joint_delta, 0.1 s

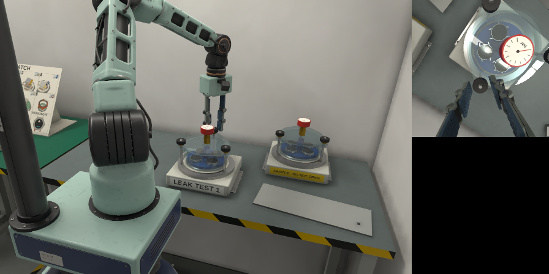R joints -33 44 -59 97 41 64 91, 535 -63 1005, 0 0 -100, -78 62 0, 40. Torso joints 394. Base. Camera -475 -323 1437, 87 25 -41, 29 -96 3

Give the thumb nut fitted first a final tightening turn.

R497498499504500495499478 B500500500
